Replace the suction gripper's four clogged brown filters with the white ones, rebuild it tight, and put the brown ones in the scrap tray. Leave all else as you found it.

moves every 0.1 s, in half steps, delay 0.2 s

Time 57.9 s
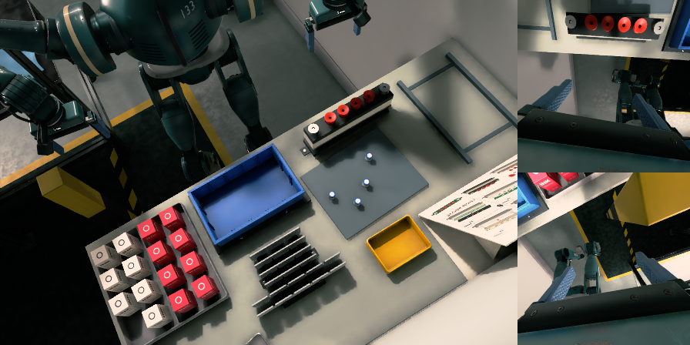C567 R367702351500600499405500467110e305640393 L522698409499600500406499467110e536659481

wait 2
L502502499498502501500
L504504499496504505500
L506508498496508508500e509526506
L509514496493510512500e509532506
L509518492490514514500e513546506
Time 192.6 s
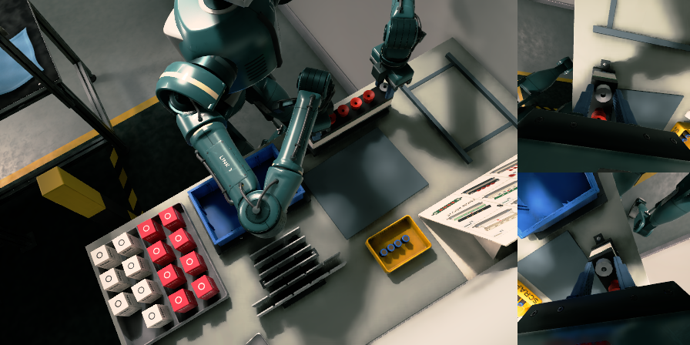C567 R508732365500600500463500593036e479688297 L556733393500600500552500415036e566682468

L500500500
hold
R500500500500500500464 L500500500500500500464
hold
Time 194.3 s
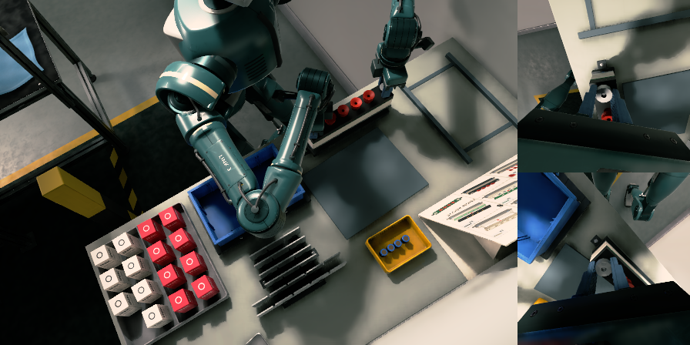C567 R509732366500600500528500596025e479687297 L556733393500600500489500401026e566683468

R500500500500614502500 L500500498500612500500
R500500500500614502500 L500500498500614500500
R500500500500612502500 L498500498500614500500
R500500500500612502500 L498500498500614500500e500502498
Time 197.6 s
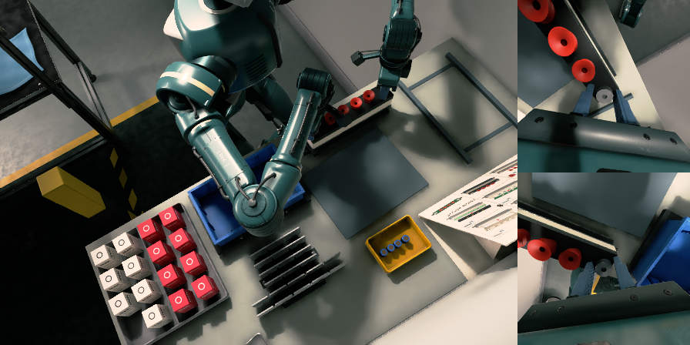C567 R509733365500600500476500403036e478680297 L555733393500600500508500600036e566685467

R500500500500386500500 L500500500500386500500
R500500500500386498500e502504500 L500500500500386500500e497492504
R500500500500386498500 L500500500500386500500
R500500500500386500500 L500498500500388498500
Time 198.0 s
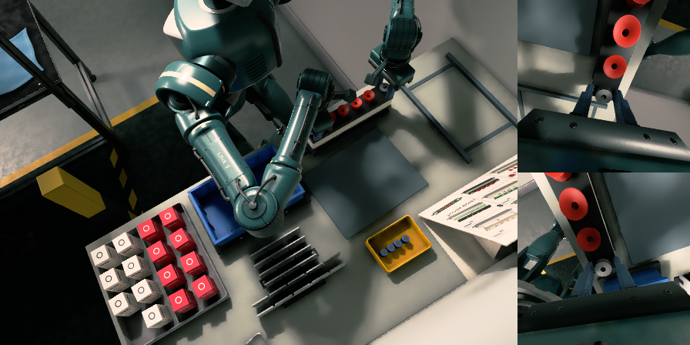C567 R509733365500600500546500411036e478683297 L555733393500600500439500579036e566685467

R500500500500388500500 L500500500500388500500
R500500500500388500500e500504500 L500500500500386500500e502498502
R500500500500386498500 L500500500500386500500
R500500500500386498500 L500500500500386500500e500490502
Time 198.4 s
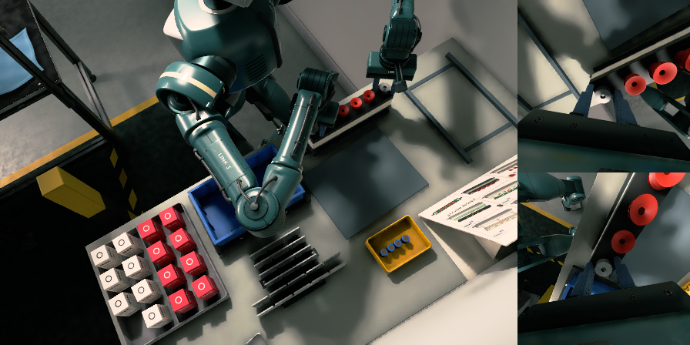C567 R509733365500600500599500485036e479684297 L556733393500600500400500497036e566684468

R500500500500388500500 L500502500500388500500
R500500500500386500500 L500500500500388500500
R500500500500386500500 L500500500498388500500
R500500500502386500500e500506500 L500500500498386500500
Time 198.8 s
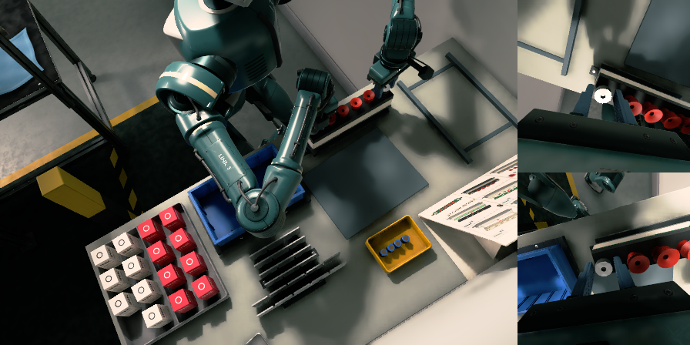C567 R509733365500600500583500555036e479686297 L556733393500600500428500431036e566683468

R500500500502386500500 L500500500500386500500
R500500500500388498500 L500500500500386500500e500490502
R500500500500388498500 L500500500500386500500
R500500500500386500500 L500498500500386500500
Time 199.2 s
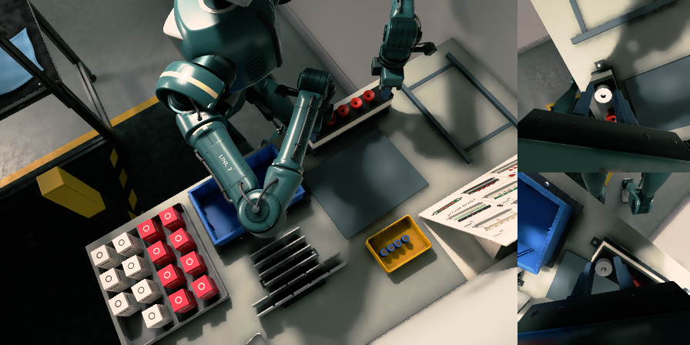C567 R509733365500600500504500600036e479688297 L556733393500600500513500401036e566682468

R500500500500394500500e500500498 L500500500500394500500
R500500500500432500500 L500500500500434500500e500494502
L500500500500476500500
hold
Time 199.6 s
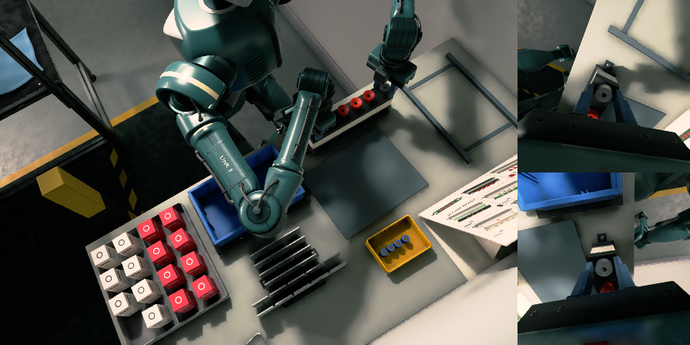C567 R509733365500600500433500574036e479688297 L556733393500600500579500439036e566682468

R500502500500500500464 L500502500500500500464
hold
hold
hold
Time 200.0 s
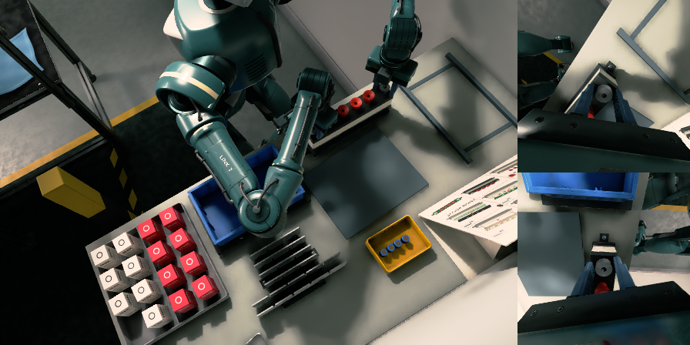C567 R509733365500600500429500571031e479688297 L556733393500600500582500442028e566681468

R500500500500508500500 L500500500500508500500
R500500500500548500500 L500500500500546500500
R500500500500590500500 L500500500500588500500
R500500500500610500500 L500500500500610500500
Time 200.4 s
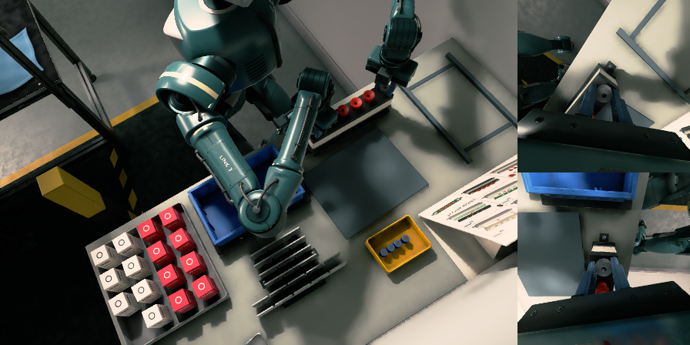C567 R509733365500600500434500575026e479688297 L556733393500600500578500437027e566681468

R500500500500612500500 L500500500500614500500e500500500
R500500500500612500500 L500500498500614500500
R500500500500614502500 L500500498500614500500
R500500500500614502500 L500500498500612500500
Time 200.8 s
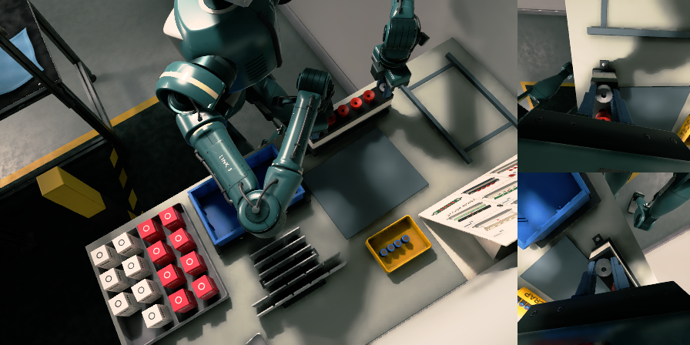C567 R509733365500600500497500600026e479687297 L555733393500600500520500402027e566682468

R500500500500614502500e500490500 L500500498500614500500
R500500500498612500500 L501500496500614500500
R500500500498614500500 L501500496500614500500
R500500500500614502500e500492500 L501500496500612500500
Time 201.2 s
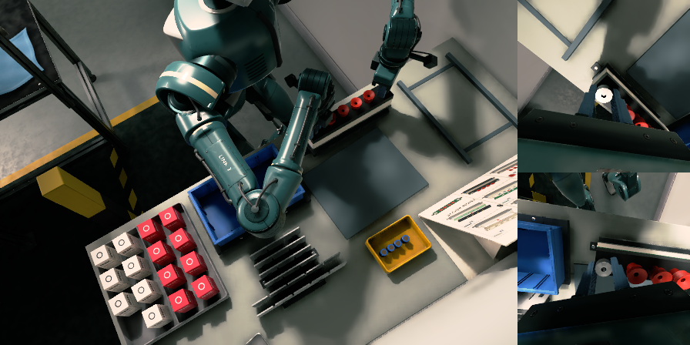C567 R509733366500600500579500561026e479686297 L555733393500600500433500426027e566684468

R500500498500612502500 L501500496500612500500
R500500498500614502500 L499500496500614500500e499498494
R500500498500614502500e498486500 L499500496500614500500
R500500498500614502500 L499500496500614500500
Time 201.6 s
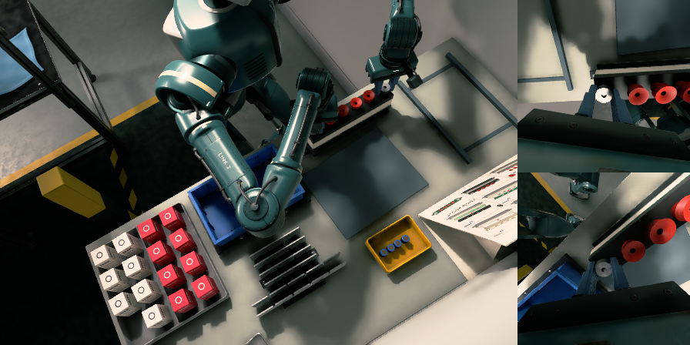C567 R509733366500600500599500483025e479684297 L556733394500600500400500500027e566684468

R500500498500612502500 L499500496500614500500
R500500498500614502500 L497500495500614500500
R500500498500614502500 L497500495500614500500e500500498
R500500500500614502500 L496500497500614500500
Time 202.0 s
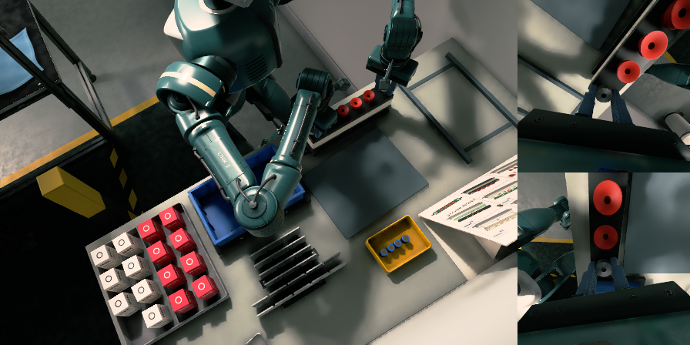C567 R509733366501600500553499415025e478682297 L556733393500600500433500574027e566686468

R500500500500614502500 L496500497500614500500
R500500500500614502500 L496500497502614500500
R498500500500614500500e496488499 L496500497502616500500e501498496
R500500500500614500500 L496500497500614500500
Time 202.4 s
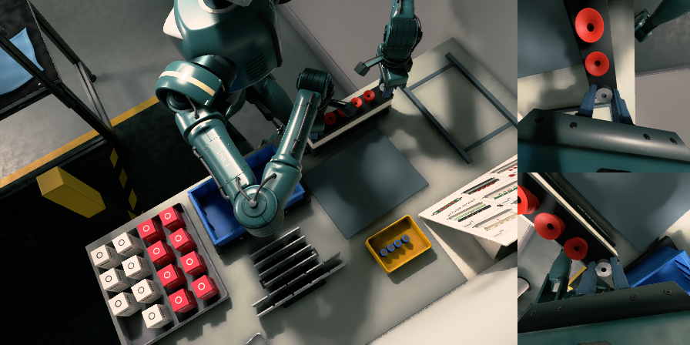C567 R509733366500600500473500404025e478681297 L556733393500600500510500599027e566686468

R500500500500614502500 L496500499502614500500
R500500500500612502500 L496500499502614500500
R500500500500606502511 L496500499502606500510
R500500500500568502500 L498500500500568500509
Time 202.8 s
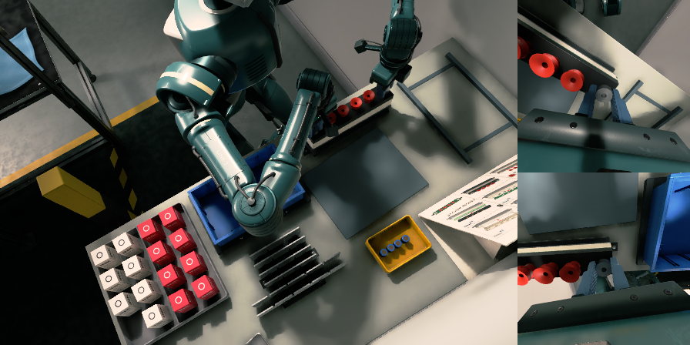C567 R509733365500600500410500456025e478679297 L556733393500600500581500559027e566687468

Le500494502
hold
R500500500500500500500
hold
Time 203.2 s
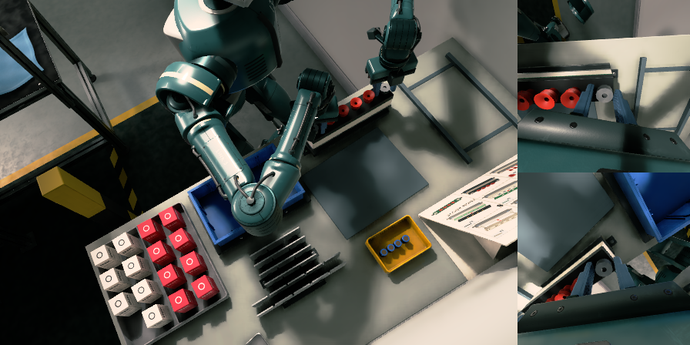C567 R509733366500600500400500495036e478678297 L556733393500600500598500522036e566686468

hold
R500500500500456500500e500496500 L500500500500456500500
R498500500500410500500 L498500500500412500500
R500500500500392498500 L498500500500394500500
R500500500500392498500 L500500500500392500500
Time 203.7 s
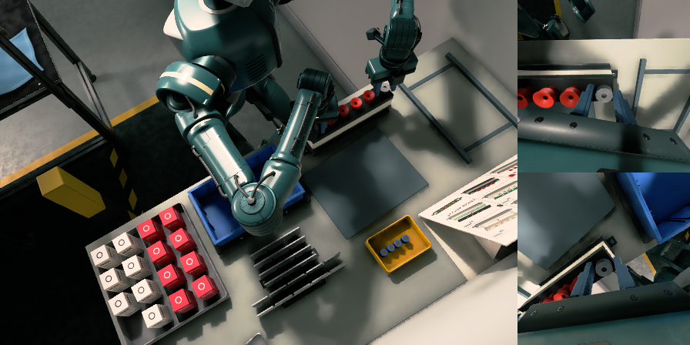C567 R509733365500600500404500474036e478678297 L556733393500600500590500543036e566686467

R500500500500392500500 L500500500500392500500e500492502
R500500500500392500500 L500500500500392500500
R500500500500392500500e500506498 L500500500500392500500
R500500500500392500500 L500500500500390500500
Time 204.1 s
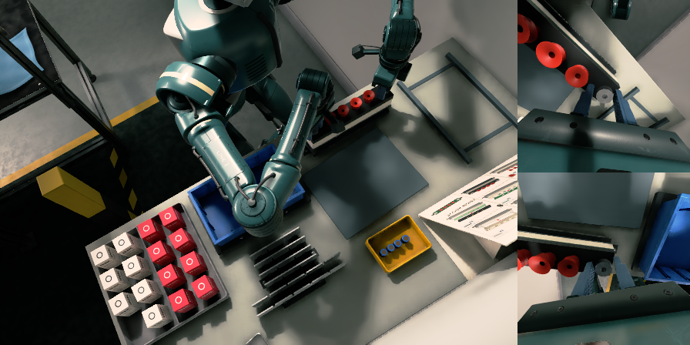C567 R509733365500600500443500418036e478680297 L556733393500600500542500591036e566686467

R500502500500392500500 L500500500500390500500
R500502500500390500500 L500500500500392500500
R500500500500392500500e502506500 L500500500500392500500
R500500500502392500500 L500500500500392500500
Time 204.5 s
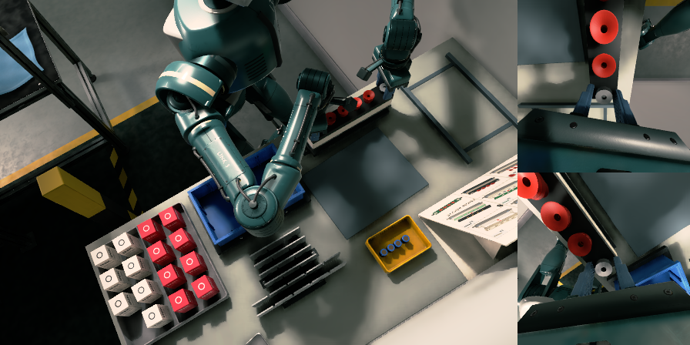C567 R509733365500600500529500404036e478683297 L556733393500600500454500589036e566685467

R500500500502392500500 L500500500500392500500
R500500500500392500500 L500500500500392500500e500494502
R500500500500392498500e500502500 L500500500500392500500
R500500500500392498500 L500500500500392500500
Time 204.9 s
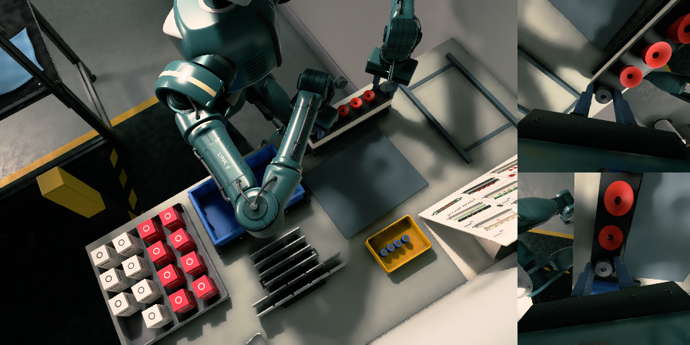C567 R509733365500600500589500454036e479685297 L556733393500600500404500529036e566685467

R500498500500392498500 L500500500500392500500
R500500500500390500500 L500500500500392500500
R500500500500390500500 L500500500500392500500e500494502
R500500500500392500500 L500500500500392500500
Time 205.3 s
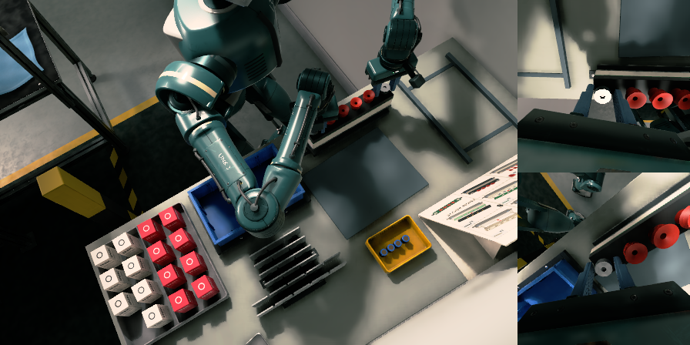C567 R509733365500600500595500532036e479686297 L555733393500600500412500452036e566684468

R500500500500392500500e500504498 L500500500500390500500
R500500500500392500500 L500498500500390500500
R500500500502392498500 L500500500500392500500
R500500500502392498500 L500500500500392500500
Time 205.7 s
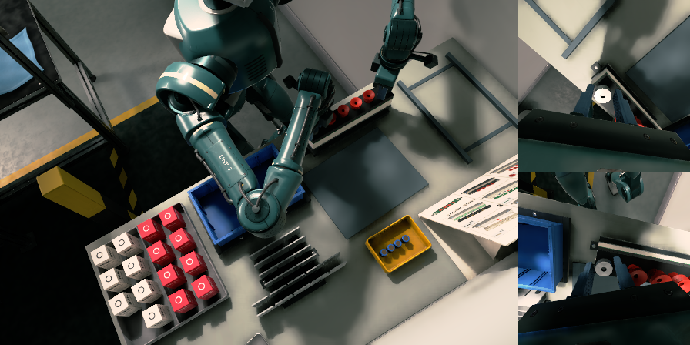C567 R509733365500600500542500591036e479687297 L555733393500600500474500403036e566683468

R500500500500392500500e500502500 L500500500500392500500e499490504
R500500500500392500500 L500500500500392498500
R500500500500392500500 L500500500500392498500
R500500500500398498500 L500500500498398500500
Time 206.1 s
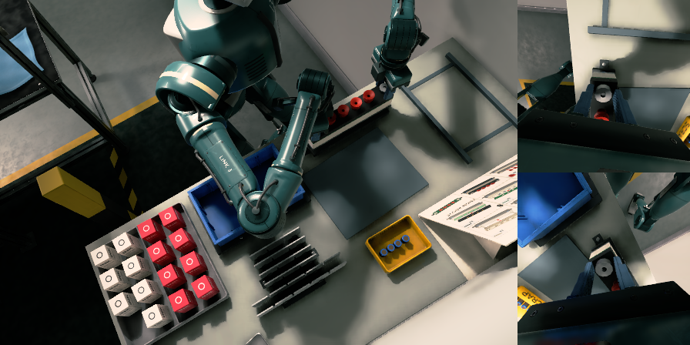C567 R509733365500600500465500594036e479688297 L556733393500600500551500414036e566682468

R500500500500436498500 L500500500498436500500
R500500500500476500500 L500500500500476500500
L500500500
R500500500500500500464 L500500500500500500464
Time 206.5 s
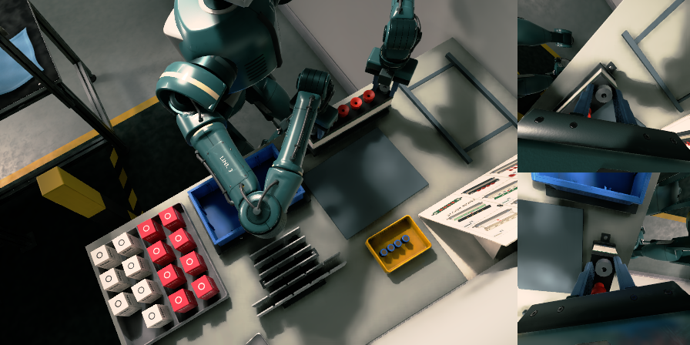C567 R508733365500600500419500559036e479689297 L555733393500600500590500456036e566682468

hold
L500500500
hold
hold
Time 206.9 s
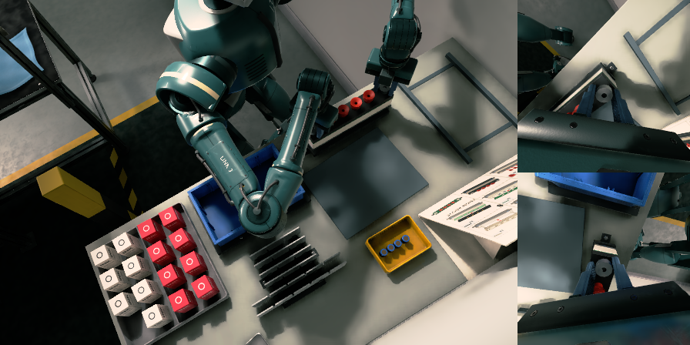C567 R508733365500600500418500558026e479689297 L556733393500600500590500457028e566682468

hold
R500500500500508500500 L500500500500508500500
R500500500500544500500 L500500500500544500500
R500500500500582500500e498490500 L500500500500582500500e500496502
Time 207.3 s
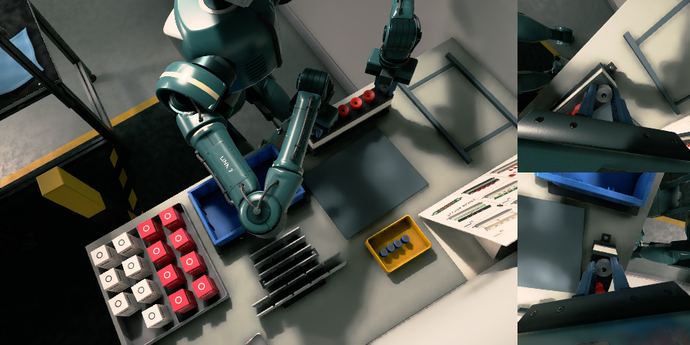C567 R508733365500600500420500560025e479689297 L556733393500600500589500455027e566682468

R500500500500602500500 L500500500502602500500
R500500500500606500500 L500500500502606500500
R500500500500606502500 L500500500500606500500
R500500500500606502500 L502500500500606500500
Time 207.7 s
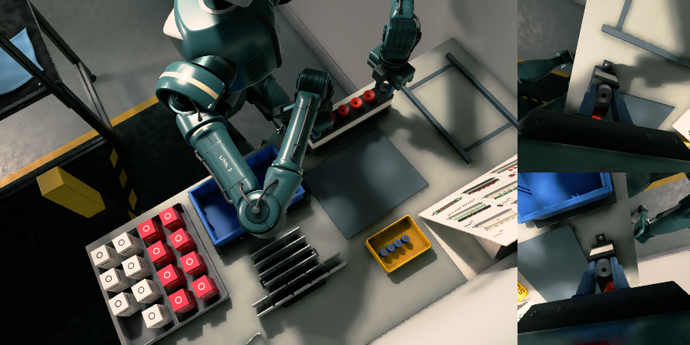C567 R508733365500600500475500597025e479688297 L555733393500600500541500409027e566682468

R500500500500606502500e498486500 L502500498502606500500
R500500500500606502500 L502500498502606500500
R500500500500606502500 L500500498500606500500
R500500500500606502500 L501500496500606500500e500498500
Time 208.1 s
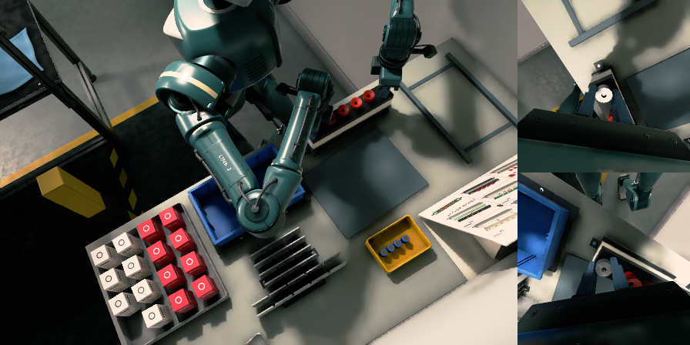C567 R508733366500600500542500591025e479687297 L555733393500600500474500403027e566683468

R500500500500606502500 L501500496500606500500
R500500500500606502500 L501500496500606500500
R500500500500606502500 L501500496500606500500
R500500498500606502500e500490500 L499500496500606500500
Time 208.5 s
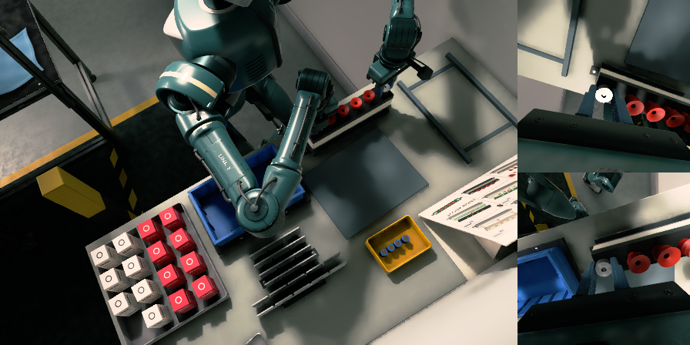C567 R509733366501600500594499535025e479686297 L556733394500600500414500450027e566684468

R500500498500606502500 L499500496500608500500
R500500498500606502500 L499500496500608500500
R500500498500608502500e500492500 L499500496500606500500
R500500500502606502500 L497500495500606500500e500500498
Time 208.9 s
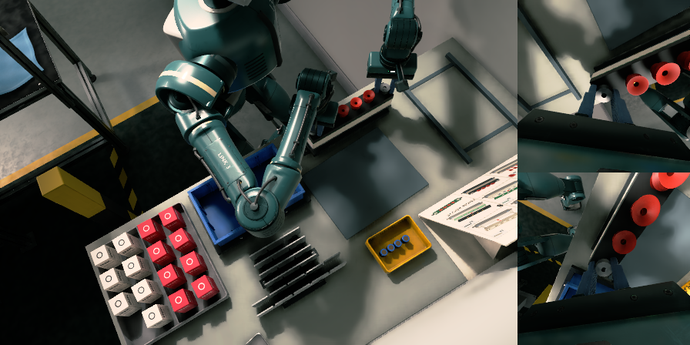C567 R509733366501600500586499450025e479684297 L556733394500600500406500535027e566685468

R500500500502606502500 L497500495500608500500
R500500500502606502500 L497500495500606500500
R500500500502608502500 L497500495500606500500
R500502500500606502500e498488500 L496500497500606500500e503498496
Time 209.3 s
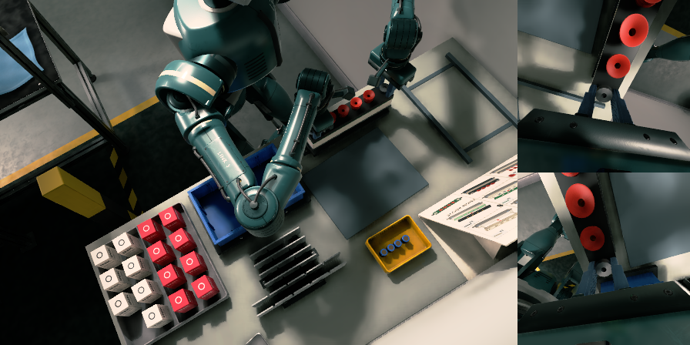C567 R509733366501600500535499406025e478682297 L556733393500600500450500586027e566685468

R500502500500606502500 L496500497500608500500
R500502500500600500500 L496500497502600500500
R500502500500566500500 L496500499502564500500
L496500499
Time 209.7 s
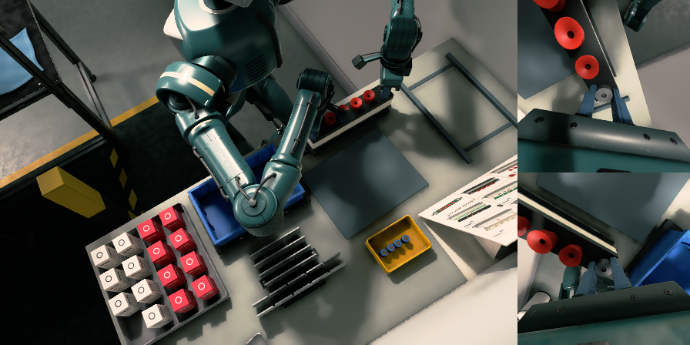C567 R509733366500600500453500412025e478680297 L556733393501600500532500595027e566686468

L498500498500506502500
hold
hold
R500500500500534500500 L498500498500530500500
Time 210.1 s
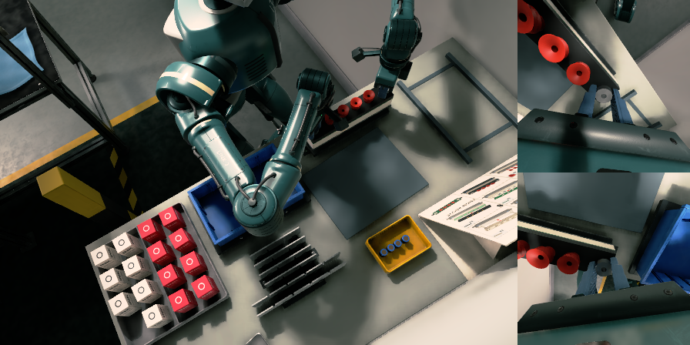C567 R509733366500600500445500417025e478680297 L556733393500600500542500591027e566686468

R500500500500558500500 L498500498500554500500
R500500500500546500500 L498500498500542500500
hold
hold
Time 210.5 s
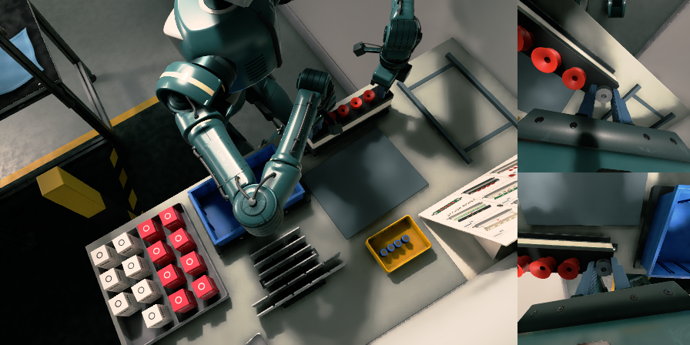C567 R509733366500600500426500432027e478680297 L556733393500600500562499578026e566686467

hold
L498500498500528500500e500494500
L498500498500552500500
L498500500500542500500
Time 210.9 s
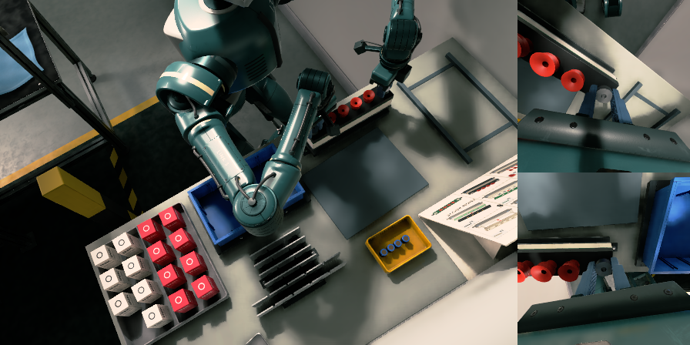C567 R508733366500600500424500435027e478680297 L556733393500600500570500572026e566686467

hold
hold
hold
L498500500500534500500
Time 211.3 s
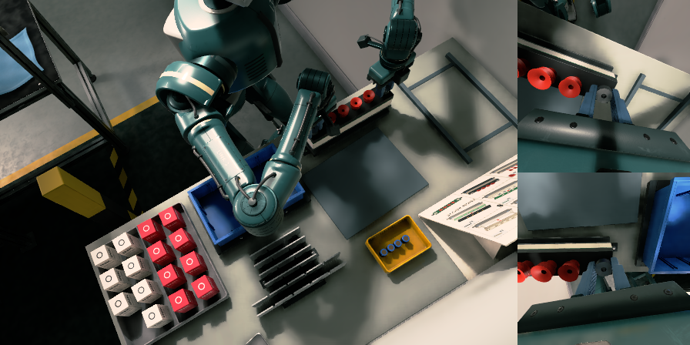C567 R509733366500600500424500435027e478680297 L556733393500600500581500559025e566686468

L498500500500558500500
L498500500500544500500
L498500498500520500500
hold
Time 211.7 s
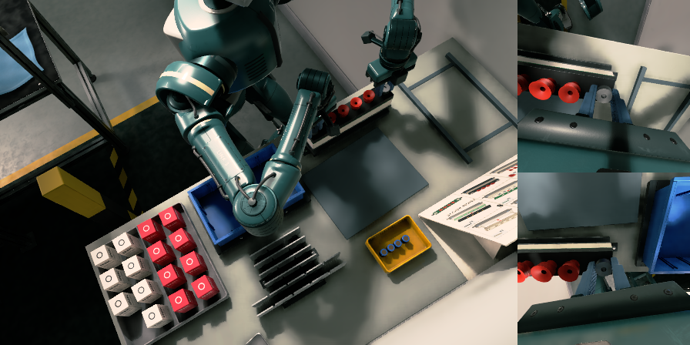C567 R509733366500600500424500435027e478680297 L556733393500600500593500538026e566687468

hold
L498500498500534500500
L498500498500558500500
L498500498500546500500
